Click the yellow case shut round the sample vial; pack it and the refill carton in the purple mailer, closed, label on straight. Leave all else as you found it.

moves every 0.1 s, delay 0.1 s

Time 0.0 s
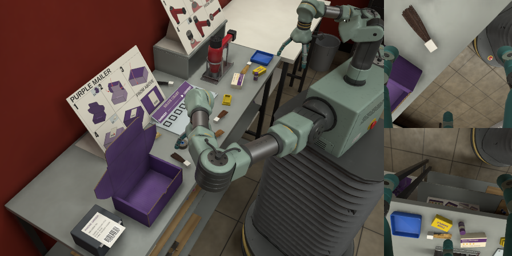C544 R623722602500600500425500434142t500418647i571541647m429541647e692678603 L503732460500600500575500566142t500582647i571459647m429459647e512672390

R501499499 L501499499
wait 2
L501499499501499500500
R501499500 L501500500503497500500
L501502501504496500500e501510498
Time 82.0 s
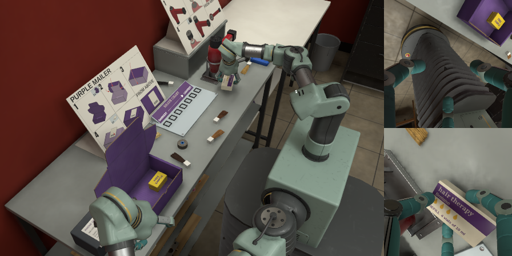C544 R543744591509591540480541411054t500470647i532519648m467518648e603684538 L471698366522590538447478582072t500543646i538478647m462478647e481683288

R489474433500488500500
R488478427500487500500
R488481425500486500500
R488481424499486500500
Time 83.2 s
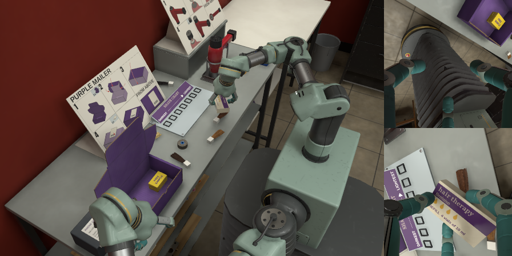C544 R526727527491591541519542411054t500470647i532519648m467518648e591674537 L471699366522590538447478582072t500543646i538478647m462478647e481683289

R471490427500485500500
R470490428500485500500
R469492429500485500500
R467493430499485500500
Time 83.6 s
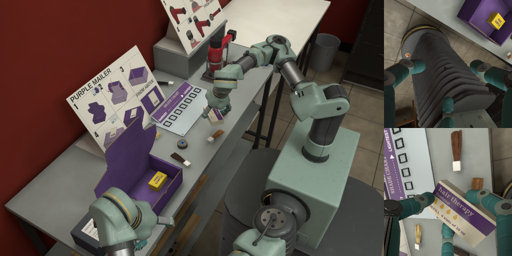C544 R516725505485591539533542415054t500470647i532519648m467518648e571670532 L471699366522590538447478582072t500543646i538478647m462478647e481683289

R465495431499485500500
R463496432499485500500
R462496432500485500500
R462496433500485500500
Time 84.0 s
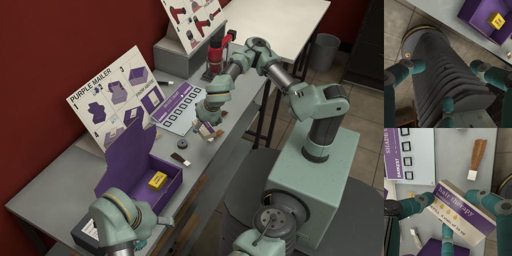C544 R505724485480591536546541421054t500470647i532519648m467518648e551669522 L470699366522590538447478582072t500543646i538478647m462478647e481683289

R461497433500484500500
R460498434499484501500
R458499436499485501500
R455501438499485501500
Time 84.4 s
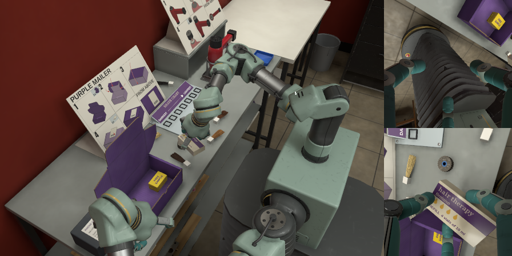C544 R492723464475591532558541430054t500470647i532519648m467518648e534668507 L470699366522590538447478582072t500543646i538478647m462478647e481683289

R452502440500485500500
R450504442500485500500
R449505443500485500500
R449506443500485501500
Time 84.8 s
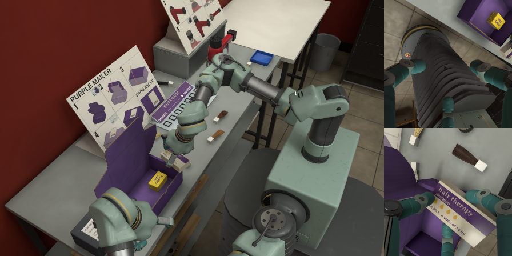C544 R477724446470591528568541439054t500470647i532519648m467518648e522669491 L470699366522590538447478582072t500543646i538478647m462478647e481683289

R451506445500485501500e475505446
R454505448500486501500
R462503458500489501500
R471502468499492501500
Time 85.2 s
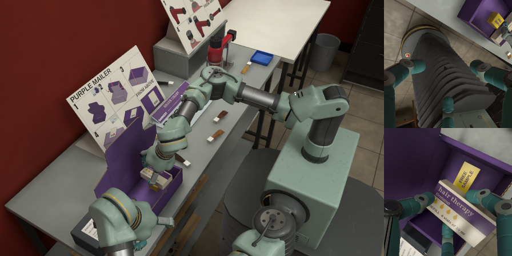C544 R461726430467591523577541450054t500470647i532519648m467518648e515670475 L470699366522590538447478582072t500543646i538478647m462478647e481683289

R484501481499495501500
hold
R498498497
hold
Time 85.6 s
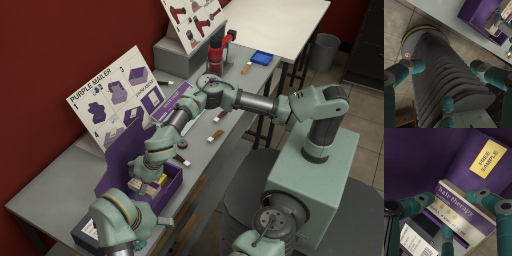C544 R455727423465591521579541454054t500470647i532519648m467518648e513671471 L470699366522590538447478582072t500543646i538478647m462478647e481683289

hold
hold
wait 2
R503498502
hold
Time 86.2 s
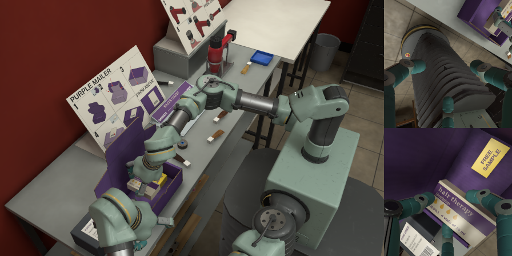C544 R454727423464591521579541454054t500470647i532519648m467518648e513671470 L470699366522590539447478582072t500543646i538478647m462478647e481683289

hold
hold
hold
R501503501
R499510502
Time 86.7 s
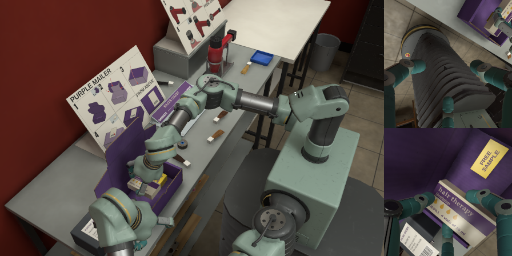C544 R455727423464591521579541454054t500470647i532519648m467518648e513671471 L470699366522590538447478582072t500543646i538478647m462478647e481683289

R497521503501499500500
R495530504
R495537504
R495539504500499500500
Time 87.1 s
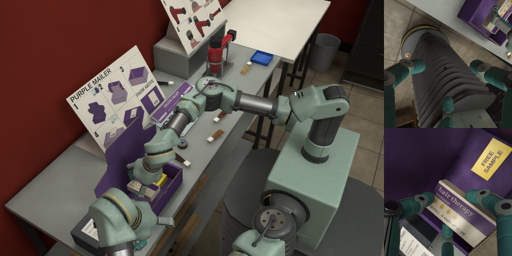C544 R453734424465591521579541455054t500470647i532519648m467518648e513676471 L470699366522590538447478582072t500543646i538478647m462478647e481683289

R497538503
R499534502
R500527501e499515497
R502521501e498509495
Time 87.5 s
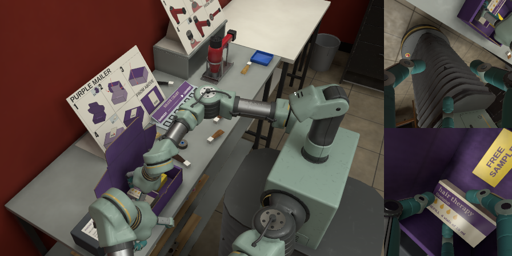C544 R452745425465591521580541456054t500470647i532519648m467518648e512684471 L470699366522590538447478582072t500543646i538478647m462478647e481683289

R502513500
R502509501
hold
hold
